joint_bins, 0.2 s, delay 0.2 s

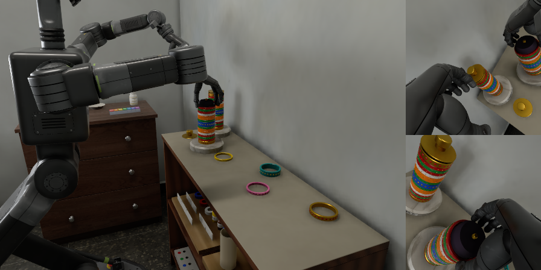R joints 101 2 -91 82 -118 79 -105, 529 112 196, 0 0 -100, 99 14 0, 71, tips 15 4 124, 21 91 126, 4 89 125, -13 84 122, -28 85 109. L joints 145 65 -124 97 113 -65 -3, 485 332 332, 0 0 -100, -86 51 0, 67, tips 15 -6 124, 21 -88 125, 4 -88 125, -13 -88 121, -27 -90 108. Torso joints 271. Base. Camera 119 -982 475, 32 89 -34, 94 -34 -1

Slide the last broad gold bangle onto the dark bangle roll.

128 128 128 128 128 128 128 236 128 128 128 128 128 128 128 129 128 128 129 128 128 129 127 128 128 128 128 128 128 128 179 128 128 128 128 128 128 128 128 128 128 128 128 128 128 128 128 128 128 128
